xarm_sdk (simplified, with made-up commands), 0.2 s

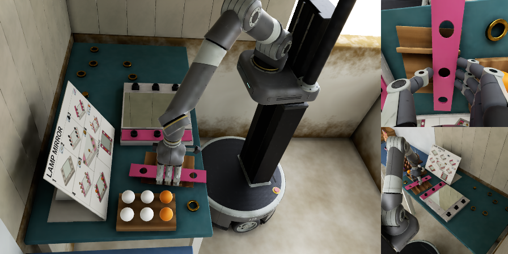R 540 357 884, 0 0 -100, 26 97 0, 51, tips 0 -38 175, 30 36 178, 0 36 178, -30 36 178. Base. Camera 731 1059 1923, -23 -64 -73, -97 22 11
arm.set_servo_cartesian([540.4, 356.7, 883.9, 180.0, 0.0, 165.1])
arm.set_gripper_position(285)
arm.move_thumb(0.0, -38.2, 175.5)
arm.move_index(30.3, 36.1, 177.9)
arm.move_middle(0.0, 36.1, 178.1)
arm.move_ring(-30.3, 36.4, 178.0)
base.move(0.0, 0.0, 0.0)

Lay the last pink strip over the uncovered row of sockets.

arm.set_servo_cartesian([539.1, 328.7, 899.1, 179.6, 0.0, 165.5])
arm.set_gripper_position(203)
arm.move_thumb(0.0, -27.1, 173.1)
arm.move_index(30.3, 30.1, 176.9)
arm.move_middle(0.0, 29.7, 177.1)
arm.move_ring(-30.3, 30.4, 177.0)
base.move(0.1, 0.0, 0.0)
